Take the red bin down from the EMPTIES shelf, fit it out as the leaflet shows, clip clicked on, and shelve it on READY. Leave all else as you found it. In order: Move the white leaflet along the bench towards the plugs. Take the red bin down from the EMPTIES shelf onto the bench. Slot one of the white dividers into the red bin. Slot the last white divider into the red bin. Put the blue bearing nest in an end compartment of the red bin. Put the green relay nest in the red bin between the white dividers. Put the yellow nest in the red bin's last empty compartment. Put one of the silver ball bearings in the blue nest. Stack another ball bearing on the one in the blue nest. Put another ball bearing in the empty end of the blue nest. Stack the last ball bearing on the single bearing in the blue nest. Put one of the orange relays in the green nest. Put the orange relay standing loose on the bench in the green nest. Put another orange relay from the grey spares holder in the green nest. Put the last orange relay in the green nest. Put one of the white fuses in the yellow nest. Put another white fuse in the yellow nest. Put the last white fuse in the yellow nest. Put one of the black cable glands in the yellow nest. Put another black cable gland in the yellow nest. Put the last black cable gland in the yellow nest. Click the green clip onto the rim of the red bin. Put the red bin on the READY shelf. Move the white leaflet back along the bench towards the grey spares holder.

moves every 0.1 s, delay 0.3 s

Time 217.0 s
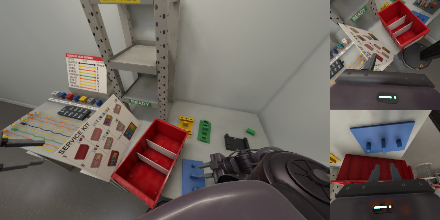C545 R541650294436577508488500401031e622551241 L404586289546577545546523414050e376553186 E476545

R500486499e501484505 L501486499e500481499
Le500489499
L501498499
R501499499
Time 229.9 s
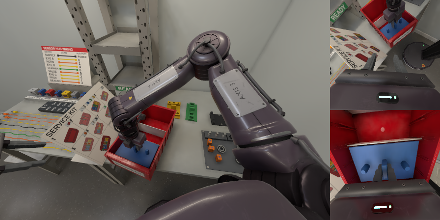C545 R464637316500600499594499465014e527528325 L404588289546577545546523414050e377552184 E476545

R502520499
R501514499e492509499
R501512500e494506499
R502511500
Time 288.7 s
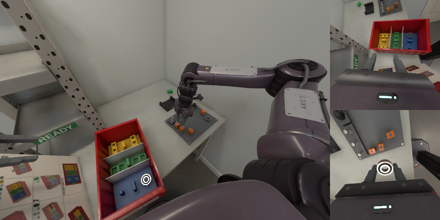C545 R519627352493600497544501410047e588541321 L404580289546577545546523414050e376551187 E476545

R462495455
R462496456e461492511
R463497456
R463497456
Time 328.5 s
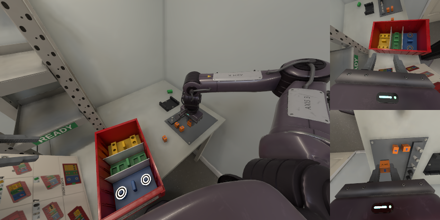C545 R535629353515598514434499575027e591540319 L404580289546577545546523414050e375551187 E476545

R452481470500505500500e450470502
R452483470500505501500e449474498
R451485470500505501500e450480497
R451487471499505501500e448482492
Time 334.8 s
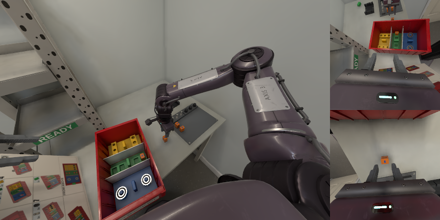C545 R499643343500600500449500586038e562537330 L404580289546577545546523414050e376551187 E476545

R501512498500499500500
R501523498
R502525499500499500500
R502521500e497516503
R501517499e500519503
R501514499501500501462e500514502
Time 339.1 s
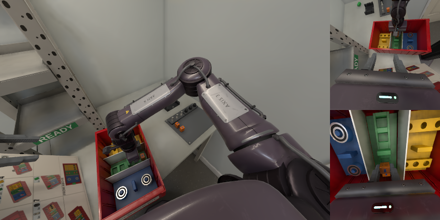C545 R461648309501600500455500590027e523543327 L405580289546577545546523414050e376551187 E476545

hold
hold
R501498500
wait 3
R500504499
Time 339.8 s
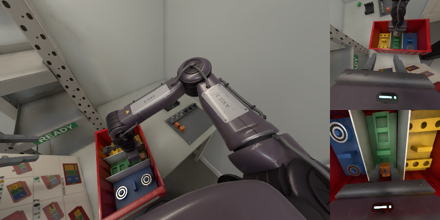C545 R461648309501600500455500590027e523543327 L405580289546577545546523414050e376551187 E476545

R500508498
R500509498
R500509499
R501509500
R501508500
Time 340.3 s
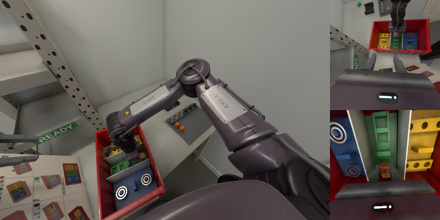C545 R461650309501600500455500589027e522544327 L405580289546577545546523414050e376551187 E476545

R501507499
R501507499
R501504499
hold
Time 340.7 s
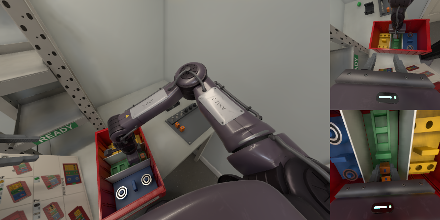C545 R460654309501600500455500590027e521547327 L405580289546577545546523414050e376551187 E476545

hold
R501500500500500501511
hold
hold
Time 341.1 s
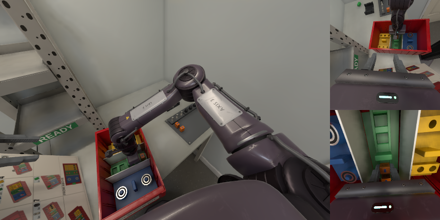C545 R460656309501600500455500590027e521548327 L405580289546577545546523414050e376551187 E476545

hold
hold
hold
R502488499
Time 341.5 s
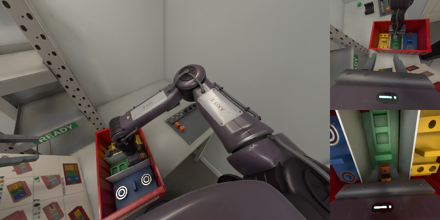C545 R460656309500600500455500590029e521548327 L405580289546577545546523414050e376551187 E476545

R502468499
R501454499
R502450499
R503451500500502499500
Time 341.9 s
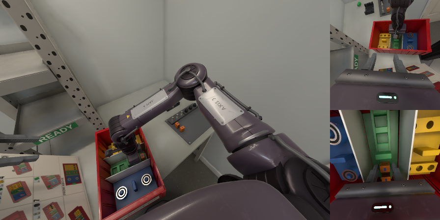C545 R460652309500600500455500590038e522547327 L405580289546577545546523414050e376551187 E476545

R505451503499505499500e511472496
R516460510498512499500e520472497
R532475522498523498500e531477499
R543490530497528497500e538489503
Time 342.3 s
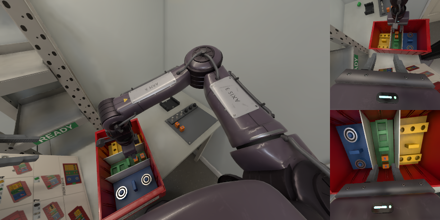C545 R461631309500600500457500590038e527535327 L405580289546577545546523414050e376551187 E476545

R546501533497527497500e540501506
R546507534497526497500
R546511533498525496500
R545512532498524496500
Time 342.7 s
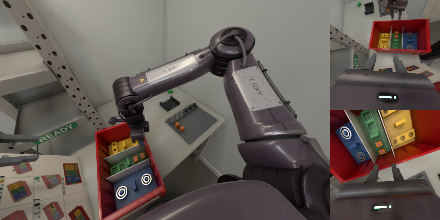C545 R475621320503600496491504599038e541526327 L405580289546577545546523414050e376552187 E476545

R544513531499523496500
R545515531499523496500
R545516532499524496500e520511499
R545517532499524495500e516510499
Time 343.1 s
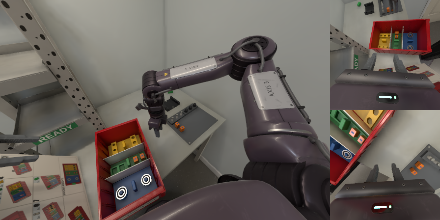C545 R494626335505599491529507595038e557530329 L404580289546577545546523414050e376551187 E476545

R544518531499524495500e514510499
R540517528500523495500
R534515524500522495500
R526512518500518496500
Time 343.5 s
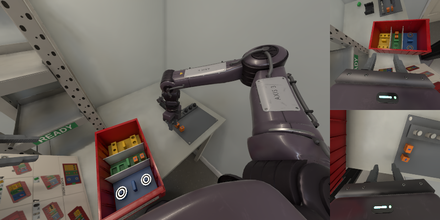C545 R514634349508599486562506578038e568535328 L404580289546577545546523414050e376551187 E476545

R516508511500512497500
R508505504500507498500
R503502501501504498500
R502500500501502499500
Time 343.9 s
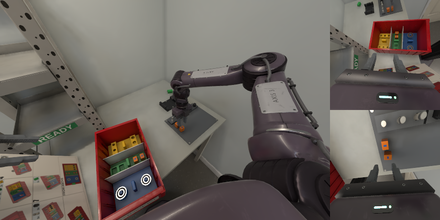C545 R527640359509598482583502556038e572540328 L404580289546577545546523414050e376551187 E476545

hold
hold
hold
R500511500500499500500
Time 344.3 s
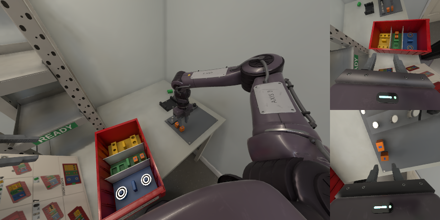C545 R528641360510598482586500551038e571541328 L404580289546577545546523414050e376551187 E476545

R500523500
R500524500500499500500
R500520500
R501517499
R501514499500500500462
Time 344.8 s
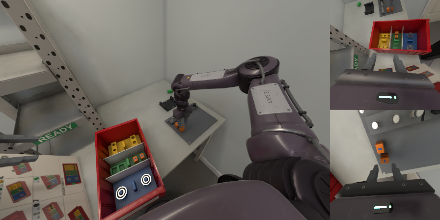C545 R528647360511598482586500552038e570543329 L404580289546577545546523414050e376551187 E476545

R501509499
R501505499
R501503499
hold
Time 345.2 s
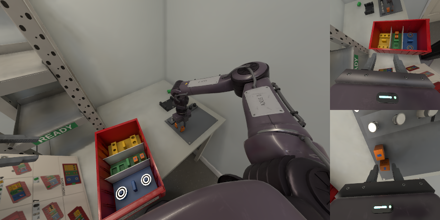C545 R528655360511598482585500552038e568547330 L404580289546577545546523414050e376551187 E476545

hold
hold
hold
R500479499
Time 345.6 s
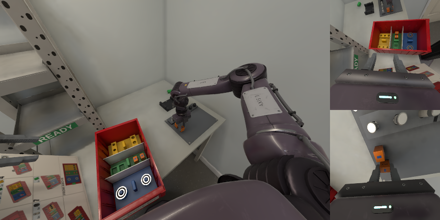C545 R528656361511598482585500552027e567548331 L404580289546577545546523414050e376551187 E476545

R500457499
R498447497501503500500e507473494
R493449492500507500500
R479456483499515500500e497478496
R465465474499522500500e489477497
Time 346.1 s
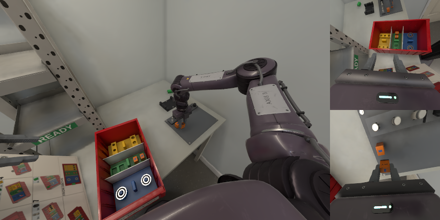C545 R528644360511598482586500552027e570544329 L404580289546577545546523414050e376551186 E476545

R456474469500524499500e486482499
R453481467500523500500e486491501
R453485466500523501500e483491501
R453487466500523501500e481493502
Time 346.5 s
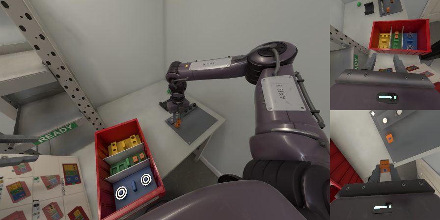C545 R516626352506598481596500528027e570533327 L404580289546577545546523414050e376551187 E476545

R452488465500522500500e479499504
R452491465499522500500e476505506
R452493466499522501500e474505505
R452494466500523501500
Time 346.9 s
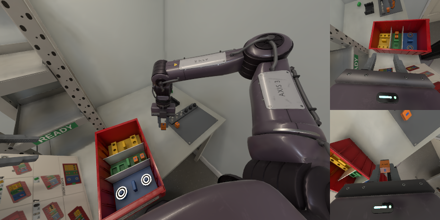C545 R495620337499598480600500493027e564528327 L404580289546577545546523414050e376551187 E476545

R452495466500523500500
R452496465500522501500
R452499466500523501500
R453501466500524500500e457507496
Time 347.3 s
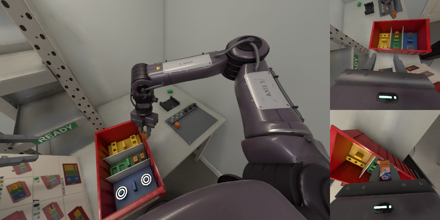C545 R473617322492598481592500460027e553530329 L404580289546577545546523414050e376551187 E476545

R453505466500524500500e454506492
R454510468501524501500
R462522473500523501500
R473534481500521501500
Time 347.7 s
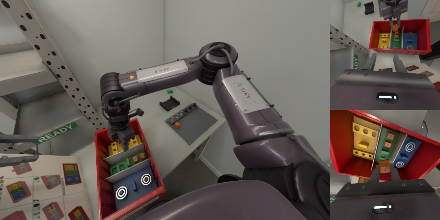C545 R451617307487598485572499431027e535534329 L404580289546577545546523414050e376551187 E476545

R486541490500513501500
R497542497
R502538500500501501500
R503531501
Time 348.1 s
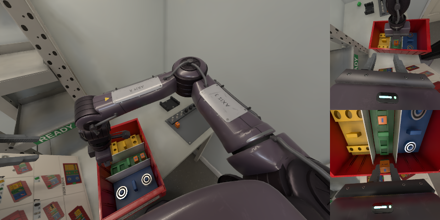C545 R436629296482598490546499411027e518541325 L405580289546577545546523414050e377551187 E476545

R503521500501500500500e496509499
R502512499e495502498
R501506499e497503499
Re498502499
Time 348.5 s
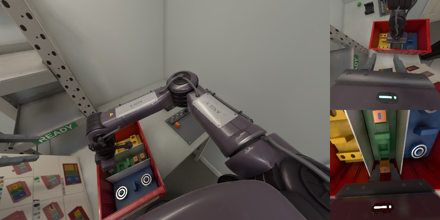C545 R435645296481598490544500410027e515552324 L405580289546577545546523414050e376551187 E476545

R502500500
hold
hold
hold
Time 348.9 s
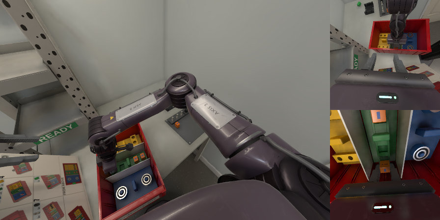C545 R435647296482598491545500411027e514553324 L405580289546577545546523414050e377552187 E476545

R500505500
R499510501500501500500
R500512501
R501511500
R501510499
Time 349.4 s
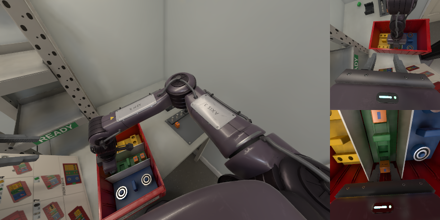C545 R435648296482598491545500411027e514553324 L405580289546577545546523414050e376551187 E476545

R502509499
R502505499
R501501500
hold
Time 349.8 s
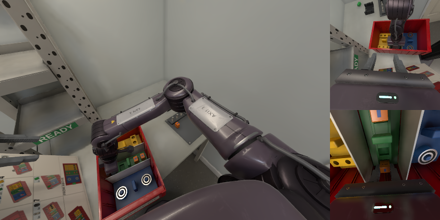C545 R434654297482598491544500410027e513556323 L405580289546577545546523414050e376551187 E476545

hold
R501500499500500500511
hold
hold
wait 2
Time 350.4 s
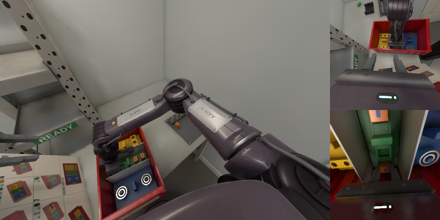C545 R434655297482598491544500410027e513557323 L405580289546577545546523414050e376551187 E476545

hold
R501487500
R501465500
R502450500
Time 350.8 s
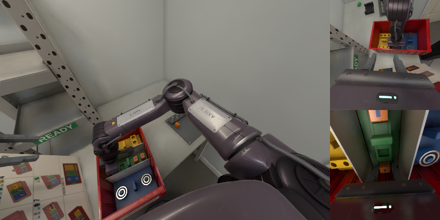C545 R435655296482598491544500410038e513557323 L405580289546577545546523414050e376551187 E476545

R502447500e505471501
R505448503e507468500
R512450508501499499500
R524460518501498498500
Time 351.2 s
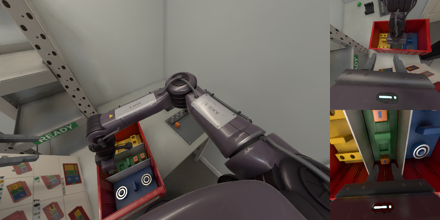C545 R435642297481598491544500410038e515551324 L405580289546577545546523414050e377551187 E476545

R538478530501497497500
R547492538501497497500
R550500540502497497500
R550504539502497497500e541496507
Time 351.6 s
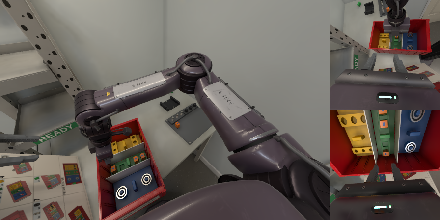C545 R440621301483598492545501411038e522538326 L405580289546576545546523414050e377551188 E476545

R550506539502497497500e540497504
R549507538502498497500e538500502
R549509538501498497500e536502500
R548511538501497497500e533502498
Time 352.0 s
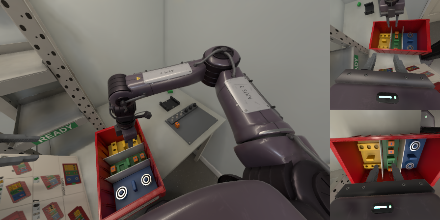C545 R460620318487599494549501413038e541536330 L405580289546577545546523414050e376551187 E476545

R548512539502497497500e530503497
R548512539502498498500e529504496
R548514538502498498500
R548516537502498497500
